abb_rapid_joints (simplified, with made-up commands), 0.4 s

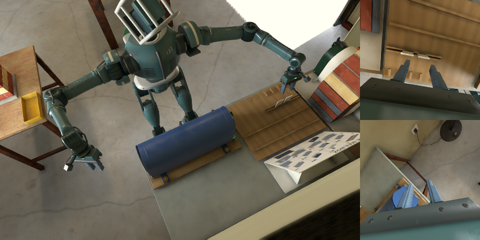R joints 121 78 -109 93 -87 85 48, 473 -473 1067, 29 0 -96, -53 -83 -16, 36. L joints 72 76 -78 56 97 -74 -23, 447 638 900, 18 -6 -98, -2 -100 6, 51. Torso joints 392. Base. Camera 935 -179 2023, -47 13 -87, 42 90 -9
T_ROB_R: MoveAbsJ [121.4,78.0,-108.9,93.2,-87.4,85.4,48.0], v10, fine, tool0;
T_ROB_R: g_MoveTo 35.8;
T_ROB_L: MoveAbsJ [71.8,76.3,-78.1,55.9,96.9,-74.5,-23.0], v10, fine, tool0;
T_ROB_L: g_MoveTo 50.9;
Set_torso [391.6];
Set_base [0.0,0.0,0.0];

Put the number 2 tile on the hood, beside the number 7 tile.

T_ROB_L: MoveAbsJ [66.3,72.7,-77.4,44.7,99.9,-66.3,-31.6], v150, fine, tool0;
Set_base [-0.1,0.2,0.0];
